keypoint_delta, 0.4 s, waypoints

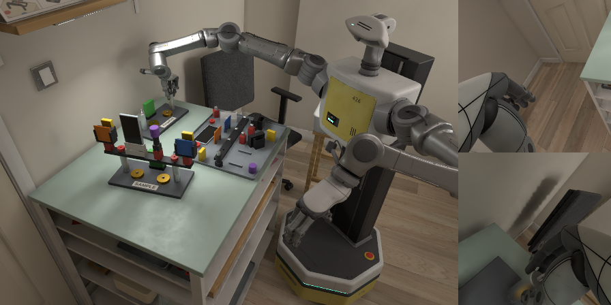R -294 773 1480, 0 100 0, 27 0 96, 22, tips 15 31 134, 26 68 135, 7 70 135, -11 47 60. L 196 639 535, 0 100 0, 86 0 51, 104, tips 9 10 133, 25 -112 135, 6 -113 135, -11 -113 131. Base. Camera 872, 0 61 79, 100 0 0

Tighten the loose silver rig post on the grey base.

R501499500538500499461500501t499496500i500504500m500504500r500498505 L501500500 B500500500
